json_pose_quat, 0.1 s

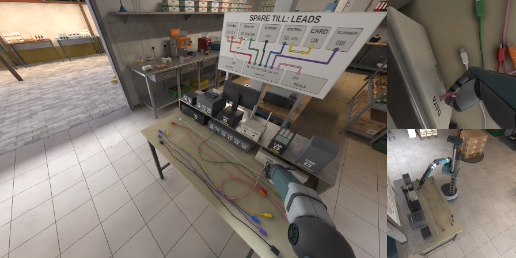R 419 701 49, 34 89 -30, -1 -32 -95, 0, tips 12 40 122, 16 58 126, 6 39 69. Base. Head 89 42. Camera -60 254 766, 2 74 -67, 100 -2 0
{"arm": {"position": [0.419, 0.701, 0.049], "rotation": [0.574, -0.801, 0.105, -0.134], "gripper": 0.000, "thumb": [0.012, 0.040, 0.122], "index": [0.016, 0.058, 0.126], "middle": [0.006, 0.039, 0.069]}, "base": [0.000, 0.000, 0.000], "head": [1.548, 0.734]}

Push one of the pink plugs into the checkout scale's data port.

{"arm": {"position": [0.414, 0.696, 0.050], "rotation": [0.577, -0.799, 0.105, -0.136], "thumb": [0.019, 0.063, 0.112], "index": [0.021, 0.027, 0.112]}}
